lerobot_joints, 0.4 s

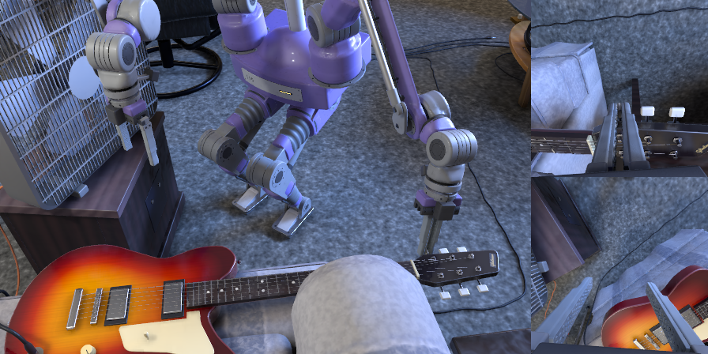R joints -24 34 93 -5 78 24, 536 70 200, 0 0 -100, 0 100 0, 80. L joints 58 41 139 22 70 -16, 274 651 34, 27 10 -96, -70 70 -12, 6. Torso joints 73. Camera 962 802 828, -56 -49 -67, -63 78 -4
{"right_j1.pos": -23.8, "right_j2.pos": 34.2, "right_j3.pos": 93.0, "right_j4.pos": -5.4, "right_j5.pos": 77.8, "right_j6.pos": 24.4, "right_grip.pos": 100, "left_j1.pos": 58.1, "left_j2.pos": 40.7, "left_j3.pos": 139.3, "left_j4.pos": 22.4, "left_j5.pos": 70.1, "left_j6.pos": -15.6, "left_grip.pos": 7, "t1.pos": 73.1}

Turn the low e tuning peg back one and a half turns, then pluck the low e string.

{"right_j1.pos": -23.8, "right_j2.pos": 34.2, "right_j3.pos": 93.0, "right_j4.pos": -5.4, "right_j5.pos": 77.8, "right_j6.pos": 24.3, "right_grip.pos": 100, "left_j1.pos": 65.6, "left_j2.pos": 48.7, "left_j3.pos": 140.7, "left_j4.pos": 43.8, "left_j5.pos": 81.1, "left_j6.pos": -21.5, "left_grip.pos": 7, "t1.pos": 73.1}
